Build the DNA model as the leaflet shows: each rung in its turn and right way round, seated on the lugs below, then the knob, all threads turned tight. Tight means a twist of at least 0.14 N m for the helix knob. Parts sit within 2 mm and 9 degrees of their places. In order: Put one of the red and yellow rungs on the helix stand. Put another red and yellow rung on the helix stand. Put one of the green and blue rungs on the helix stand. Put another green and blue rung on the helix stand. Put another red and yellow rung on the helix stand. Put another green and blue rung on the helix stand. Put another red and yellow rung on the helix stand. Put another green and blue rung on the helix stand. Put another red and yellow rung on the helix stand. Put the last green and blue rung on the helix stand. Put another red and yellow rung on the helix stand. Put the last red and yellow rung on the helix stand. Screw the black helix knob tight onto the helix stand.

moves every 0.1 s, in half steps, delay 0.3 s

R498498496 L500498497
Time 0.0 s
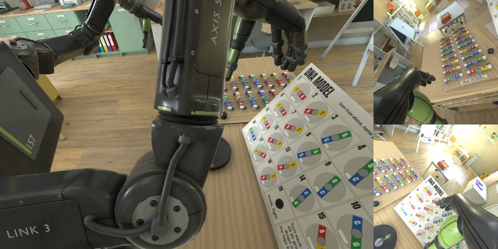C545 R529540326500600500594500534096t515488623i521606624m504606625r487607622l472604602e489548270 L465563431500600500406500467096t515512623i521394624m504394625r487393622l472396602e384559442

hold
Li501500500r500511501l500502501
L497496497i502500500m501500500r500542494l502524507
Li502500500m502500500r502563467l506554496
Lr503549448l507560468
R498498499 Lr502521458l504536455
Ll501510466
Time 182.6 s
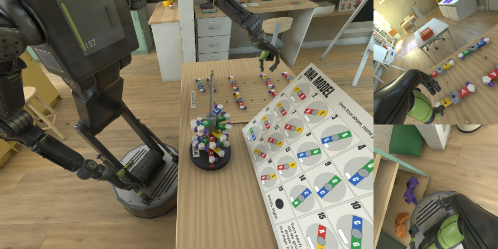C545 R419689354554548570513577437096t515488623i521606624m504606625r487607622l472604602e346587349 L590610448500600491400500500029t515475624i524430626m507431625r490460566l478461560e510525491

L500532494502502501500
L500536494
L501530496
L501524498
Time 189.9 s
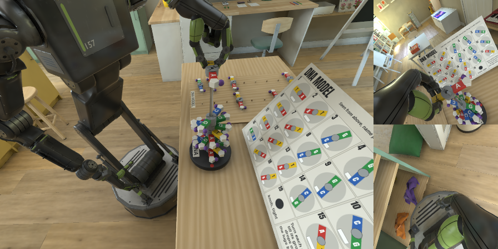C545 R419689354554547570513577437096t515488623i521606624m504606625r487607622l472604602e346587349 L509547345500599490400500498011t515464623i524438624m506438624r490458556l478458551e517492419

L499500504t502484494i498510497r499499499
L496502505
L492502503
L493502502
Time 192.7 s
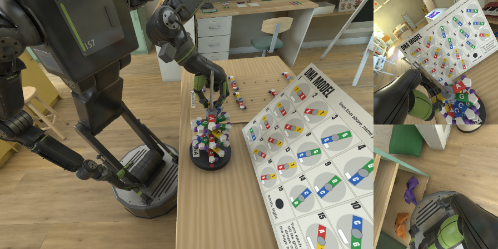C545 R419689354554547570513577437096t515488623i521606624m504606625r487607622l472604602e346587349 L510577345499599489400500504011t515464623i523439625m506438624r490457556l478458551e521508416

L497500500500492500500
L502498501500502500500
L503498503500510500500
L503498503500510500500
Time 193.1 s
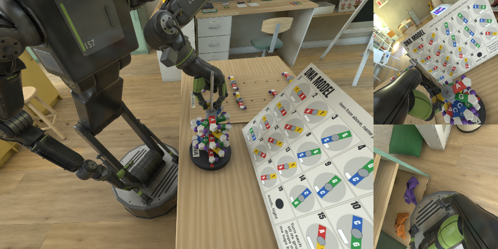C545 R419689354554547570513577437096t515488623i521606624m504606625r487607622l472604602e346587349 L509578345500599489400500496011t515464623i523439625m506438624r490457556l478458551e520509414

hold
hold
hold
Lt500492498i499505499m500504499
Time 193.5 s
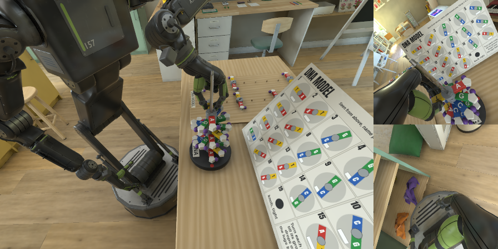C545 R419689354554547570513577437096t515488623i521606624m504606625r487607622l472604602e346587349 L510578345500599489400500501011t515464623i523439625m506438624r490457556l478458551e520509415

Lt499500500i500501500m500501500
L499488504t500502500i500498500m500498500
L499470507t500503500i500496500m500496500e498478506
L499458513500506500500t500506500i500494500m500494500r500501502l500501501e501470520
L500460518500516500500t500507500i500495500r501503503l501503503e505472534
L500466527500526500500t500506500r500502506l501502505
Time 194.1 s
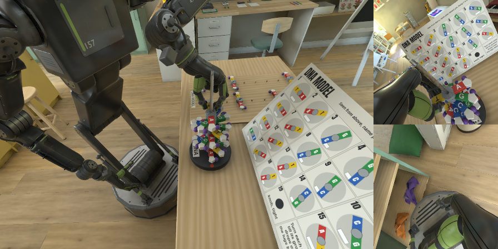C545 R419689354554547570513577437096t515488623i521606624m504606625r487607622l472604602e346587349 L510577345500599489400500501014t515467624i523438625m506437625r490457556l478458551e521508415

L501470533500532500500t500503501m500499501r500501504l501501503
L501474538500536500500t500502501l500500502
L502482544500538500500r500500502l500500502
L504492544500538500500
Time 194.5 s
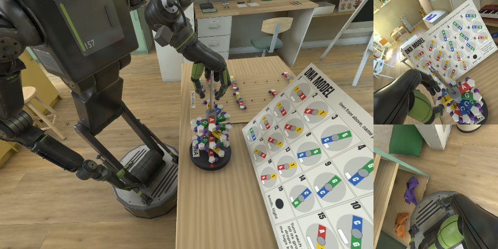C545 R419689354554547570513577437096t515488623i521606624m504606625r487607622l472604602e346587349 L510568350498599489401500515027t515474623i523432625m506432625r490460560l479461555e522502426

L505500539500538500500r500500502l501500502
L504506535500538500500r500500502l501500502e501508575
L504510535500536500500r500500502e498510572
L505514534500536500500r500500502l500500502e495514570
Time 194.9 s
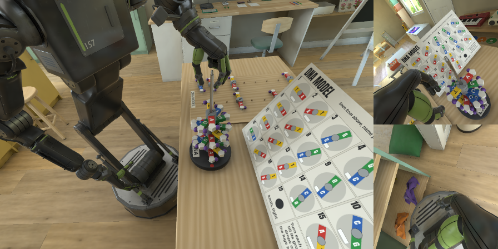C545 R419689354554547570513577437096t515488623i521606624m504606625r487607622l472604602e346587349 L510566357496599490408500539029t515476624i523432625m506431626r490460563l478461557e524501439

L505518536500538500500l500500501
L504520538500538500500
L505520539500538500500
L505520539500538500500
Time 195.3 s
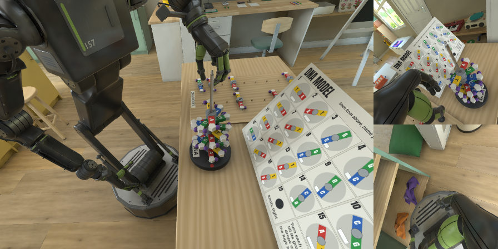C545 R419689354554548570513577437096t515488623i521606624m504606625r487607622l472604602e346587349 L511568365493599492422500563029t515476624i523432625m506431626r490460565l479461559e524504454

L505522539501536498500
L505522536501536498500
L505520536500538500500
L507520538500538500500
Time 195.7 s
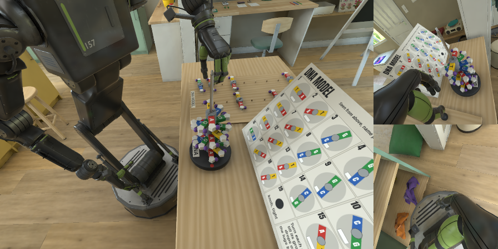C545 R419689354554548570513577437096t515488623i521606624m504606625r487607622l472604602e346587349 L512572373491599494443500582029t515476624i523432625m506431626r490460566l479461560e521509469

L505522539501538498500
L504522538501538498500e482504532
L505520536500538500500
L505520536500538500500
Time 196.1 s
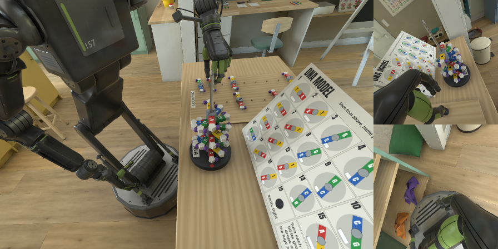C545 R419689354554548570513577437096t515488623i521606624m504606625r487607622l472604602e346587349 L513577381490599496467500595029t515476624i523432625m506431626r490460566l479461560e517512480

L504522535501538498500
L504522535501538498500
L504520535500540500500
L504520535500540500500
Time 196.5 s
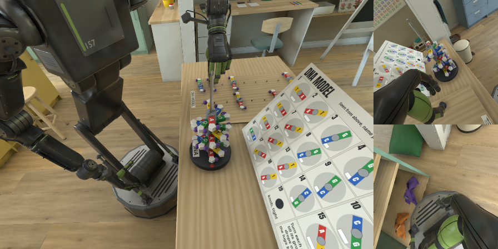C545 R419689354554548570513577437096t515488623i521606624m504606625r487607622l472604602e346587349 L514582390490599499495500600029t515476624i523432625m506431626r490460566l479461560e513514486

L504520535501538498500
L504520535501538498500
L504520535500538500500
L505520534500538500500
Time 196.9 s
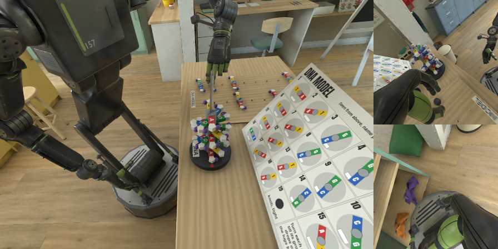C545 R419689354554548570513577437096t515488623i521606624m504606625r487607622l472604602e346587349 L515587398490599502523501597029t515476624i523432625m506431626r490460566l479461560e512518489

L505520534501538498500e505502491
L502520534501538498500e508498488
L504518532501538498500e509504489
L504520532502538501500e508508488
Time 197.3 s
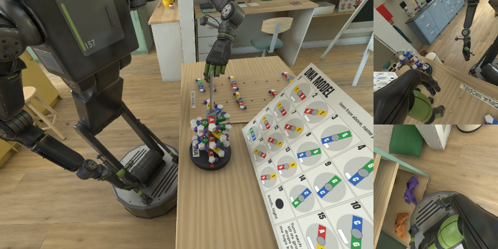C545 R419689354554548570513577437096t515488623i521606624m504606625r487607622l472604602e346587349 L516591406491600504549501587029t515476624i523432625m506431626r490460566l479461560e512520490

L502520531502538501500
L503518530501538498500
L502516528501538498500
L503518527500536500500
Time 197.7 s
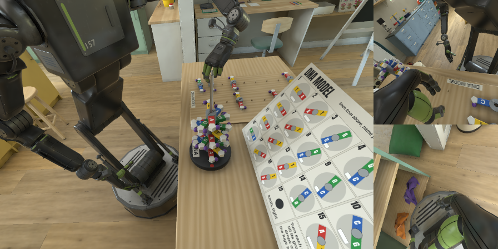C545 R419689354554548570513577437096t515488623i521606624m504606625r487607622l472604602e346587349 L517596413493600506572501570029t515476624i523432625m506431626r490460566l479461560e513521487

L502518525500536500500
L503520530501538498500
L504526538501538498500
L504530541501536498500e506502490
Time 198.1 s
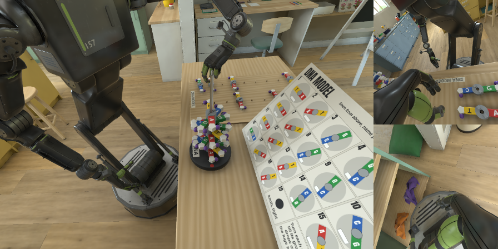C545 R419689354554548570513577437096t515488623i521606624m504606625r487607622l472604602e346587349 L518600420495600508588501547029t515476624i523432625m506431626r490460566l479461560e515523485

L502530537500536500500
L502524528500532500500
L501518520503524500500
L501510511503514500500
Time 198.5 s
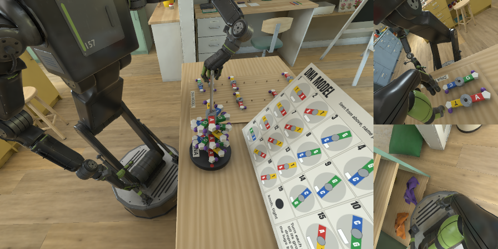C545 R419689354554548570513577437096t515488623i521606624m504606625r487607622l472604602e346587349 L519606428498600508598500521029t515476624i523432625m506431626r490460566l479461560e516524483

L499502504500506500500
hold
L498498499
L500498497
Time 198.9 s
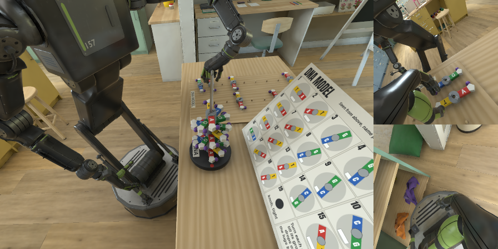C545 R419689354554548570513577437096t515488623i521606624m504606625r487607622l472604602e346587349 L520610433500600509600500503029t515476624i523432625m506431626r490460566l479461560e517525481

hold
L500498497
L500498494
hold
hold
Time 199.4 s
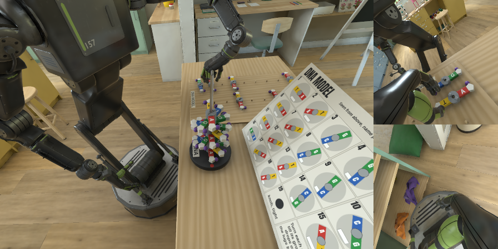C545 R419689354554548570513577437096t515488623i521606624m504606625r487607622l472604602e346587349 L520610433500600509600500502029t515476624i523432625m506431626r490460566l479461560e517525481

hold
L499516502
L497532503501500498500
L497536503
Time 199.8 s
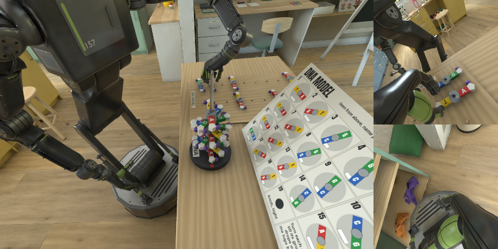C545 R419689354554548570513577437096t515488623i521606624m504606625r487607622l472604602e346587349 L520610432500600509600500502029t515476624i523432625m506431626r490460566l479461560e517525481

L499530502
L500524500
L498520499
L498512499
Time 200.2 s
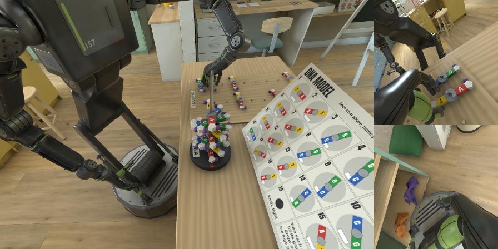C545 R419689354554548570513577437096t515488623i521606624m504606625r487607622l472604602e346587349 L520616433500600509600500502029t515476624i523432625m506431626r490460566l479461560e517527480

hold
Lm500499500
Lt500494500i501504500m500506500
Lt500488500i501511500m500511500
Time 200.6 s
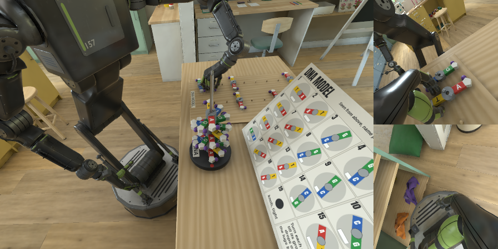C545 R419689354554548570513577437096t515488623i521606624m504606625r487607622l472604602e346587349 L520620433500600509600500502029t515476624i523432625m506432625r490460566l479461560e518529478

Li500511500m500511500
Lt501494498i499502499m500502499
Lt501488495i499503498m499503497r500500498l500500498
Lt502480492i498506497m499507496r500500497l501500497
L498496499i499509497m499509496r500500497
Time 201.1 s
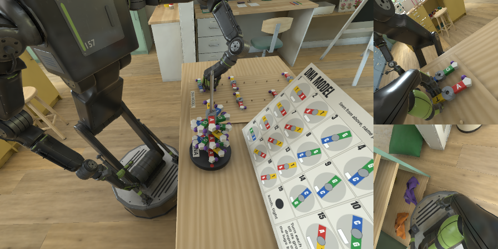C545 R419689354554548570513577437096t515488623i521606624m504606625r487607622l472604602e346587349 L520620433500600509600500502013t515468625i524440626m507440625r490460566l479461560e518529478

L498482499t502483494r500500497l501499497
L500462497i499509497r500500497e498480509
L498440490500498500500r500500497l500500498e495470514
L497424479500496500500r500499497l500500498e496468510
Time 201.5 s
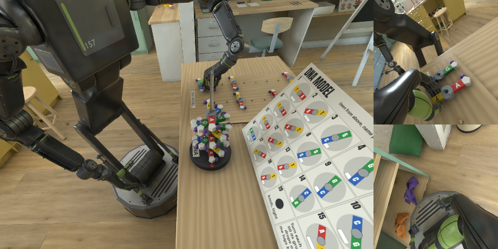C545 R419689354554548570513577437096t515488623i521606624m504606625r487607622l472604602e346587349 L520620433500600509600500502011t515465623i524439625m506439624r490460563l479461557e518529479

L496418456500490500500
L494420437500486500500m500508497r500499497l500499498
L493424422502482501500
L495426418500482500500
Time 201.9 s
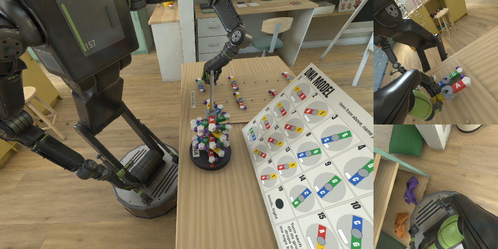C545 R419689355554548570513577437096t515488623i521606624m504606625r487607622l472604602e346587349 L520609431500600509600499504011t515465623i524439625m505439624r490460559l479460554e517524481

L493428420499482502500r500499499l500499499
L492428421499482502500e516474461
L493428420500482500500e514468459
L493428420500482500500e514468454
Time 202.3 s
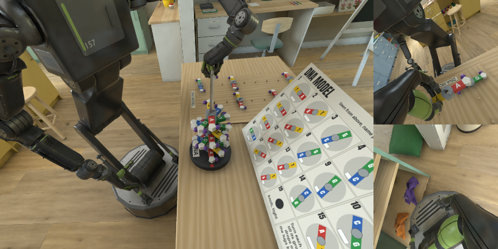C545 R419689354554548570513577437096t515488623i521606624m504606625r487607622l472604602e346587349 L519592416499600509599499516011t515465623i524439625m506439624r490459557l478460552e519519476

L493428420500484500500e512472452
L493428420500484500500e511470448
L492428421499486502500e509470444
L493428422497488500500e505466446
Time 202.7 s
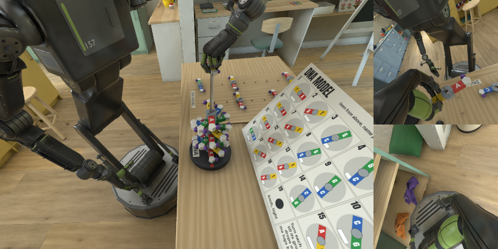C545 R419689354554548570513577437096t515488623i521606624m504606625r487607622l472604602e346587349 L517577399498600509596500529011t515465623i524439625m506439624r490458556l478459551e523513467

L493428422498488499500e503464439
L492428421500488500500e500466436
L493428420500488500500e497468434
L492432418498488499500t501483494r499499499e493468432
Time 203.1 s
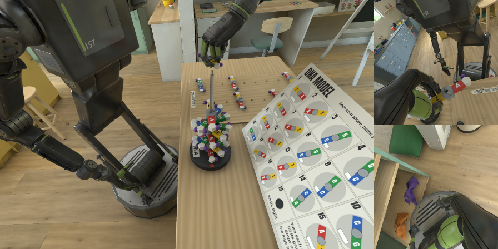C545 R419689354554548570513577437096t515488623i521606624m504606625r487607622l472604602e346587349 L516562382497600508592500538011t515465623i524439625m506439624r490458556l478459551e524506455

L493442414498488499500e489472427
L491454410500488500500e489488421
L493468411500488500500e490506420
L493482414500488500500e485506423
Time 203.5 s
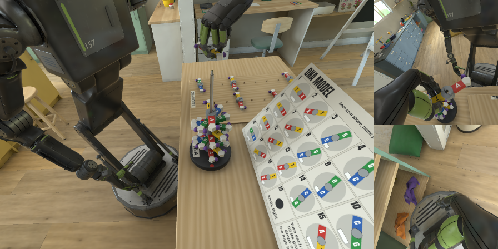C545 R419689354554548570513577437096t515488623i521606624m504606625r487607622l472604602e346587349 L514545362496600508588499547011t515465623i524439625m506439624r490457556l478459551e523498436

L493492417497488500500e481500425
L493498420498490499500e478510425
L494504434498492499500e483524435
L495506451498494499500e484518451
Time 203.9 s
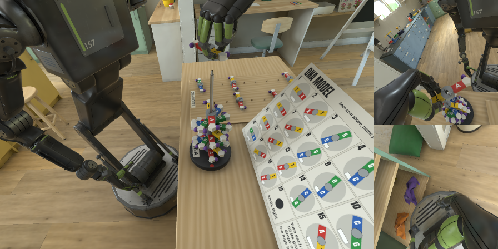C545 R419689354554547570513577437096t515488623i521606624m504606625r487607622l472604602e346587349 L512540343495600508583500555011t514465623i524439625m506439624r490457556l478459551e519498419

L497502476
hold
L499498504
hold
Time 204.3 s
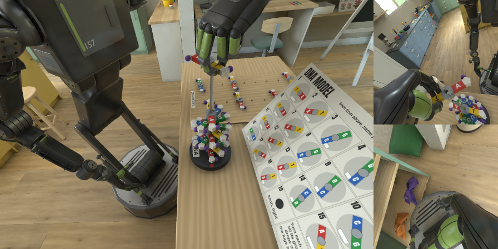C545 R419689354554547570513577437096t515488623i521606624m504606625r487607622l472604602e346587349 L511541330495600508580500560011t514465623i524439625m506439624r490457556l478459551e516501409

hold
hold
L499498504
L499498507
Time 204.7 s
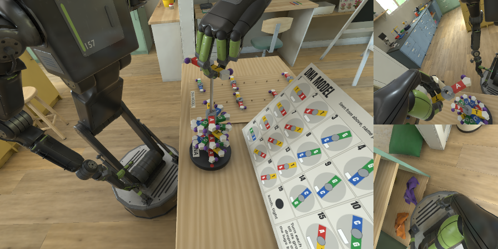C545 R419689354554547570513577437096t515488623i521606624m504606625r487607622l472604602e346587349 L511541329495600507580500560011t514465623i524439625m506439624r490457556l478459551e516501408

hold
hold
hold
L500498503
L502500507
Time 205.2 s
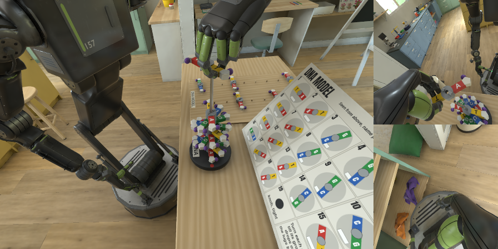C545 R419689354554547570513577437096t515488623i521606624m504606625r487607622l472604602e346587349 L511541329495600507580500560011t514465623i524439625m506439624r490457556l478459551e516501409

L506502511499500502500
L508502512499502502500
L506500511
L505500510t501484495m500509496
L505502510499500502500
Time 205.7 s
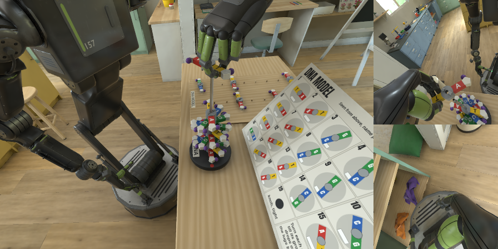C545 R419689354554547570513577437096t515488623i521606624m504606625r487607622l472604602e346587349 L512541330495600507580500560011t514465623i524439625m506439624r490457556l478459551e517502410

L506506508
L506506508
L503508505
L500508503
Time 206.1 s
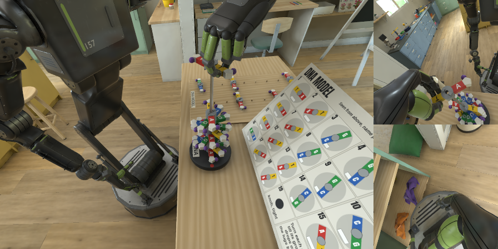C545 R419689354554547570513577437096t515488623i521606624m504606625r487607622l472604602e346587349 L513542332494600506581501559011t514465624i524439625m506439624r490457556l478459551e518503411

L499508502
L499508502
L499506502
L502504501
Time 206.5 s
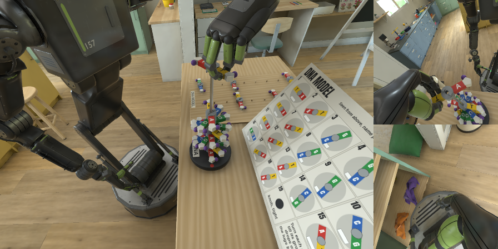C545 R419689354554547570513577437096t515488623i521606624m504606625r487607622l472604602e346587349 L514544332494600506581501559011t514465624i524440625m506439624r490457556l478459551e518504412

L502502501
L499500502
L497500503
L496502505
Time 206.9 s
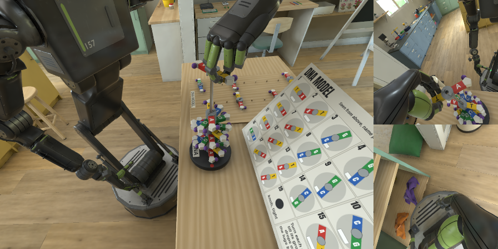C545 R419689354554547570513577437096t515488623i521606624m504606625r487607622l472604602e346587349 L514546332494600506581501559011t514465624i524439625m506439624r490457556l478459551e518505412

L496502505
L495502503
L496500502
L498500499
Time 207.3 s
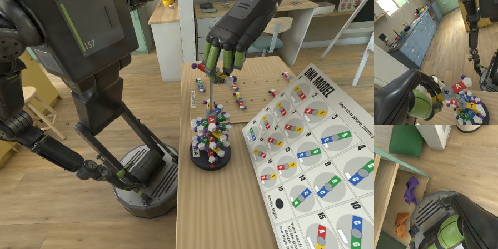C545 R419689354554547570513577437096t515488623i521606624m504606625r487607622l472604602e346587349 L514547332494600506581501559011t514465624i524440624m506439624r490457556l478459551e519505412

L502500501
L506502505
L506502508
L503502505
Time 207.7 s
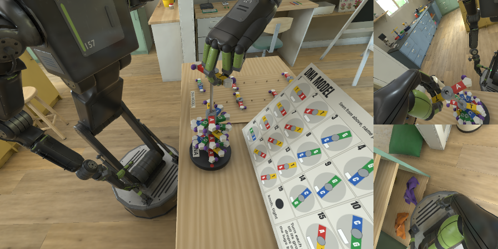C545 R419689354554547570513577437096t515488623i521606624m504606625r487607622l472604602e346587349 L514547332494600506581501559011t514465624i524440624m506439624r490457556l478459551e519506412

L499502502
L494502498
L493502499
L496500502
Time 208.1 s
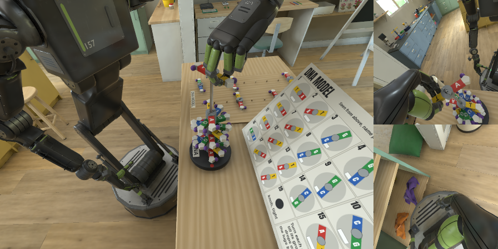C545 R419689354554547570513577437096t515488623i521606624m504606625r487607622l472604602e346587349 L514548333494600506581501559011t515465624i524439625m506439624r490457556l478459551e519506412

L500500503
L502502504
hold
hold
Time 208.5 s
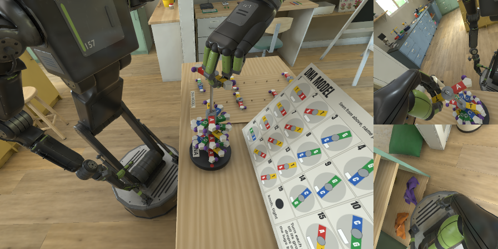C545 R419689354554547570513577437096t515488623i521606624m504606625r487607622l472604602e346587349 L514549332494600506581501559011t514466624i524440624m506439624r490457556l478459551e519506412

hold
L500528503500502500500e501508498
L499560502500504500500e504528498
L499582502499506502500e505542497
L499586502497506503500e504546498
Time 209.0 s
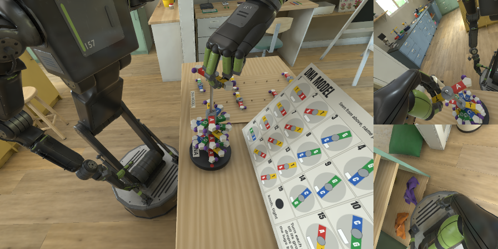C545 R419689354554547570513577437096t515488623i521606624m504606625r487607622l472604602e346587349 L514549332494600506581501559011t514465624i524440624m506439624r490457556l478459551e519507412

L499574502499506502500
L499554502
L499532502499500502500
L500516503497496500500
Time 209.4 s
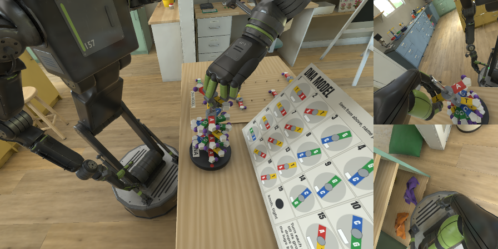C545 R419689354554547570513577437096t515488623i521606624m504606625r487607622l472604602e346587349 L514567332493600506583503555011t514465624i524440624m506439624r490457556l478459551e520517411

L502506504498490499500
L503502505500488500500
L502500504500488500500
L500500503500492500500
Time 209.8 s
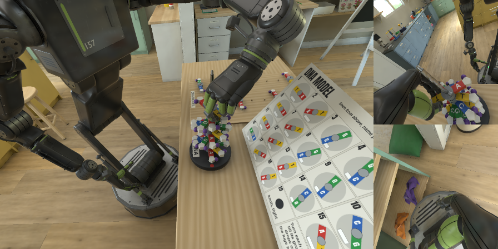C545 R419689354554547570513577437096t515488623i521606624m504606625r487607622l472604602e346587349 L514574332492600505583504556011t514466624i524440624m506439624r490457556l478459551e520520411

L499498502500502500500
L497498500500510500500
L497500500500510500500
hold
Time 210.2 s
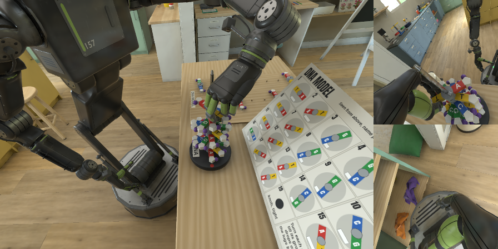C545 R419689354554547570513577437096t515488623i521606624m504606625r487607622l472604602e346587349 L514574332492600505578503562011t514465624i524440624m506439624r490457556l478459551e521520414

hold
Lt501487496i499506498m499507497
Lt500496499i500502499m500502499
Lt500501500i500499500m500499500
